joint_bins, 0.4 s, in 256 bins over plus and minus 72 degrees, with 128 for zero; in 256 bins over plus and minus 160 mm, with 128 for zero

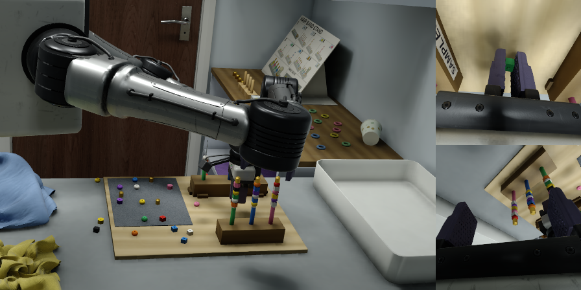R joints 84 45 -93 110 83 -85 20, 491 -200 247, 0 0 -100, -70 71 0, 94. L joints 59 10 -84 73 61 -82 46, 533 -8 65, 0 0 -100, 29 96 0, 12. Torso joints 408. Base. Camera -179 -1295 831, 41 82 -39, 91 -40 11

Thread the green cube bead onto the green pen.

128 128 128 128 128 128 128 255 135 146 133 157 135 116 140 21 129 128 128 128
